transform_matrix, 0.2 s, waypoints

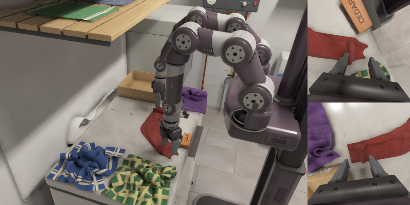R 487 -140 68, -1 0 -100, 6 100 0, 60. L 341 161 45, -1 0 -100, -77 64 1, 60. Base. Camera 142 968 812, 27 -79 -54, -94 -34 2
right matrix: -0.998 0.063 -0.010 0.487 0.063 0.998 0.003 -0.140 0.010 0.002 -1.000 0.068; gripper: 0.060
left matrix: -0.638 -0.770 -0.010 0.341 -0.770 0.638 0.004 0.161 0.003 0.010 -1.000 0.045; gripper: 0.060
base: 0.000 0.000 0.000

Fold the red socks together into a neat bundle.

right matrix: -0.998 0.063 -0.009 0.488 0.063 0.998 0.001 -0.139 0.010 0.000 -1.000 0.067
left matrix: -0.637 -0.771 -0.011 0.342 -0.771 0.637 0.003 0.161 0.005 0.010 -1.000 0.045
